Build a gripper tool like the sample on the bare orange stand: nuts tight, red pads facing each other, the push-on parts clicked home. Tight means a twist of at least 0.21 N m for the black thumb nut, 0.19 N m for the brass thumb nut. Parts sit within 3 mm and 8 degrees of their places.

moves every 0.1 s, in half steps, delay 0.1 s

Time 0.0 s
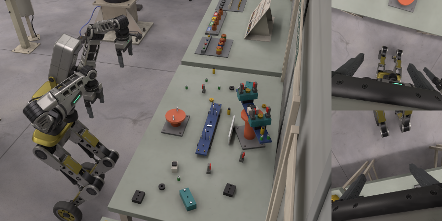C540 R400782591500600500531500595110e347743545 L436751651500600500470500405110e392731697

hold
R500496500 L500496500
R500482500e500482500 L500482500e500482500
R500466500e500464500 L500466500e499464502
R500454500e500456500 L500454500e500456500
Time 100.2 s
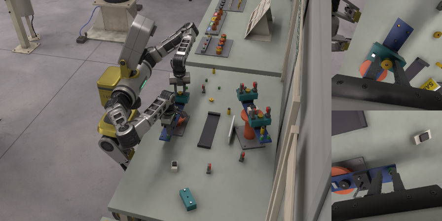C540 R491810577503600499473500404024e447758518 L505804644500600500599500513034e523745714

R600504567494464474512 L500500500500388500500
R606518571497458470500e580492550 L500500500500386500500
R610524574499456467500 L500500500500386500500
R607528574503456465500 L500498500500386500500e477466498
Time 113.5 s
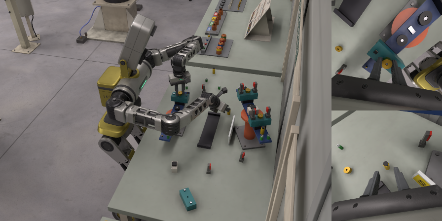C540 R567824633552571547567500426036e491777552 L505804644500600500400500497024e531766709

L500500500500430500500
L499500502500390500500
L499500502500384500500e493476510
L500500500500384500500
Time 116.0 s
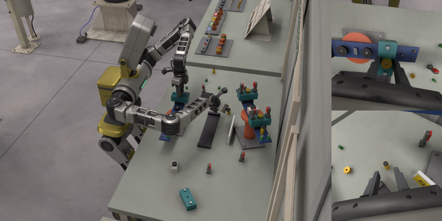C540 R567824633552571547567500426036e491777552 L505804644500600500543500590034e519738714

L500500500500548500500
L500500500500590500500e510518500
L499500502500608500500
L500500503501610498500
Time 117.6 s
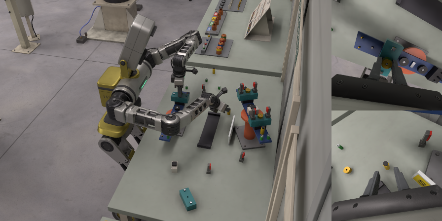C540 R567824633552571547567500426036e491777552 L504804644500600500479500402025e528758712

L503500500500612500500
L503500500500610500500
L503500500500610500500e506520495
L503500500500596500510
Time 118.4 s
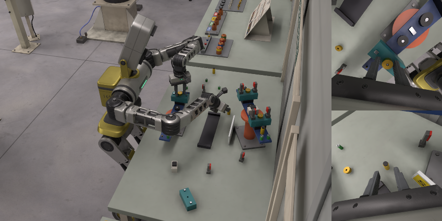C540 R567824633552571547567500426036e491777552 L505804644500600500410500456034e530762711

L500500500500390500500
L501500498500390500500
L500500500500390500500e491474506
L500498500500390500500
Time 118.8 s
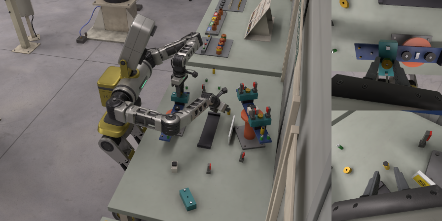C540 R567824633552571547567500426036e491777552 L505804644500600500463500407034e529759711

L500498500500392500500
L500500500500392500500e490476507
L500500500500390500500
L500500500498390499500
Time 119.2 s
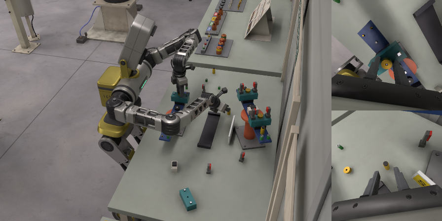C540 R567824633552571547567500426036e491777552 L505804644500600500544501410034e527753713

L500500500498390499500e488474506
L500500500500390500500
L500498500500390500500
L500500500500392500500e486472502
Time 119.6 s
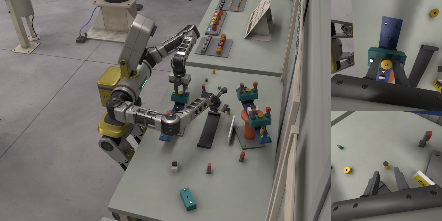C540 R567824633552571547567500426036e491777552 L505804644500600500596500473034e524748714

L500500500500392500500
L500500500500390500500
L500500500500390500500e484472501
L500498500500390500500
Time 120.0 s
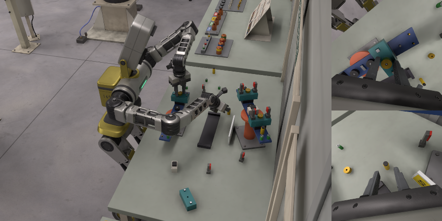C540 R567824633552571547567500426036e491777552 L505804644500600500584500554034e521742714

L500498500500390500500
L500500500500398500500e481472499
L500500500500438500500
L500500500500480500500
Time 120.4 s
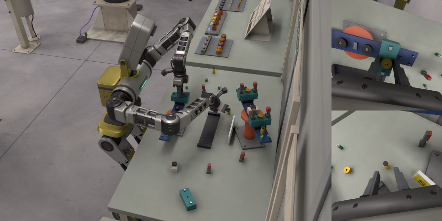C540 R567824633552571547567500426036e491777552 L505804644500600500518500598034e517736714

hold
hold
L500500500500548500466
L500500500500596500500
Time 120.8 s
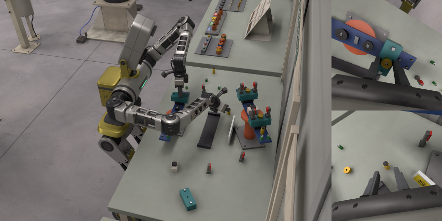C540 R567824633552571547567500426036e491777552 L505804644500600500509500600034e517735714

L502500501500614500500e516528502
L502500501500614500500
L502500501500614500500
L502500501500614500500
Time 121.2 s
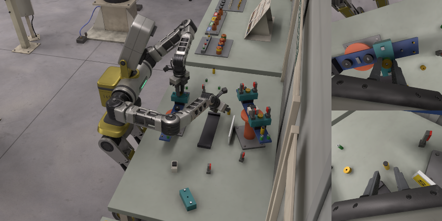C540 R567824633552571547567500426036e491777552 L505804644500600500578500563023e520741714

L502500501500614500500e513524499
L502500501500614500500
L502500501500614500500
L502500501500614500500e511524498
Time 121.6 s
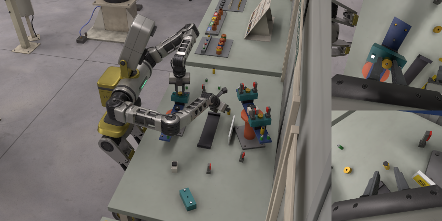C540 R567824633552571547567500426036e491777552 L505804644500600500598500481023e524747713

L502500501500614500500
L502500501500610500500
L502500501500592500500
L502500501500574500500e506512499
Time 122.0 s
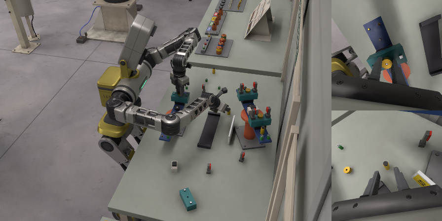C540 R567824633552571547567500426036e491777552 L504804644500600500550500413023e526753713

L502500501500566500500
L502500501500564500500
L502500501500566500500
L502500501500562500500
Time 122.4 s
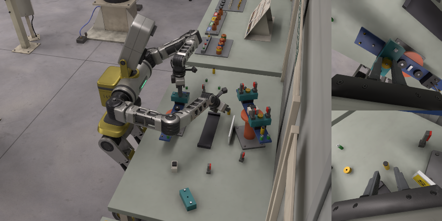C540 R567824633552571547567500426036e491777552 L504804644500600500499500400023e528756712

L502500501500546500500
L502500501500532500500e500502500
L502500501500526500500
L502500501500524500500
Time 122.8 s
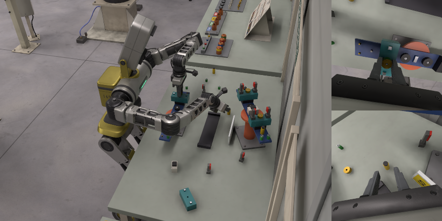C540 R567824633552571547567500426036e491777552 L504804644500600500464500407023e529759711

L500500500500494500500
hold
hold
hold
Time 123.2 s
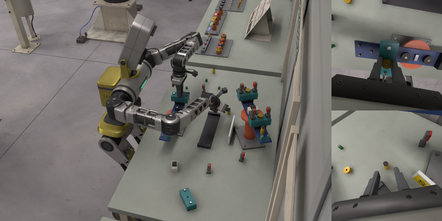C540 R567824633552571547567500426036e491777553 L504804644500600500462500408023e529759711

hold
L500500500500506500500
L500500500500514500500
hold
hold
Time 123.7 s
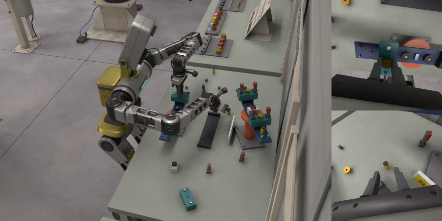C540 R567824633552571547567500426036e491777553 L505804644500600500458500409023e529759711

hold
R511516513 L500500500500504500511
R523534524 L500496500
R526542529 L500480503
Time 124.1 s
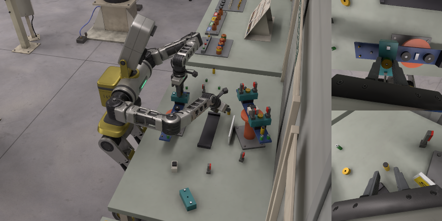C540 R569826635552571547567500426036e492778554 L505804644500600500457500410034e529759711

R529538525 L505464506
R519526518 L532466528500498500500
R510514510 L562480554500494500500
R507506505 L580508574500486500500e470528587
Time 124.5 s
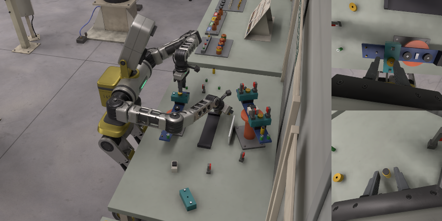C540 R573833639552571547567500426036e495783562 L509798648500600500457500410034e527758715

R502502501500500500464 L588532583500482500497e462538591
L592544585500480500500e459542581
L591550582501480498500e459540571
R500500500 L589554581501478498500e461536558
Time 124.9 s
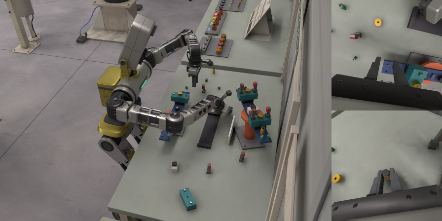C540 R574834640552571547567500426017e495783563 L529805666499600499470499405031e520766734

R500498500 L589556581501478498500e465532546
R500482500 L589558581501480498500e470526535
R495460497 L589558581501480498500e479522522
R473434483500496500500 L588556580501480498500e486514512
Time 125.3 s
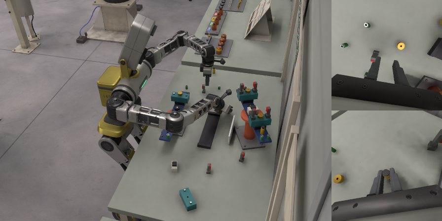C540 R574831639552571547567500426016e495782563 L549817684499600499486499401031e512773745

R448420470500492500500 L584550575501482498500
R427420455500488500500 L565536557501488498500
R412430447500484500500 L542524535501494498500
R403442443500482503500 L521512515
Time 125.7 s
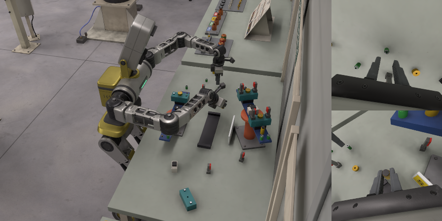C540 R559813630549571551573499432016e487772545 L565827700499600500497500400031e510776746

R400448441500480503500
R397456438502480501500
R394462439500480500500e416492425
R392468438499480502500e412494434
